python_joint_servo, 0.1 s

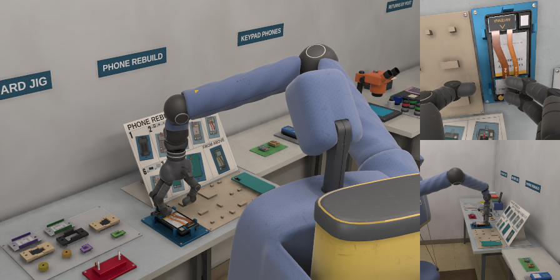R joints 115 10 -114 95 -67 22 73, 754 88 37, 0 1 -100, -21 98 2, 48, tips 0 -35 159, 15 35 164, -15 36 164. Torso joints 464. Base. Camera -699 554 935, 85 -34 -40, -37 -93 1
arm.servo_j([2.000, 0.169, -1.994, 1.666, -1.173, 0.389, 1.278])
arm.gripper.move(0.048)
arm.move_thumb(0.000, -0.035, 0.159)
arm.move_index(0.015, 0.035, 0.164)
arm.move_middle(-0.015, 0.036, 0.164)
torso.move(0.464)
base.move(0.000, 0.000, 0.000)

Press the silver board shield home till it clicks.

arm.servo_j([2.011, 0.132, -2.023, 1.613, -1.185, 0.408, 1.218])
arm.gripper.move(0.052)
arm.move_index(0.015, 0.038, 0.165)
arm.move_middle(-0.015, 0.040, 0.164)
torso.move(0.463)
base.move(0.000, 0.000, 0.001)
